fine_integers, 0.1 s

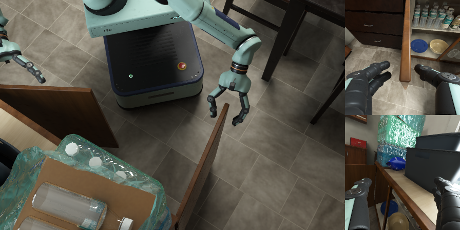R 460 -507 864, 98 19 -7, 20 -97 14, 152, tips 0 -92 177, 15 90 178, -15 90 178. L 650 195 687, 60 -35 -72, -50 -86 0, 60, tips 0 42 177, 15 -41 178, -15 -41 178. Camera 1152 -75 2012, -38 6 -92, 20 98 -2
45972,-50679,86356,-22398,-3806,-21168,15230,0,-9177,17671,1517,9019,17821,-1517,9018,17821,64954,19498,68670,26490,-7175,10681,6026,0,4212,17695,1517,-4070,17822,-1517,-4059,17816

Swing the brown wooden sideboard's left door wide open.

45993,-50648,86362,-22397,-3814,-21164,15230,0,-9174,17672,1517,9011,17824,-1517,9011,17824,66560,21747,68667,26435,-7168,10795,5778,0,4067,17684,1517,-3991,17775,-1517,-3968,17768
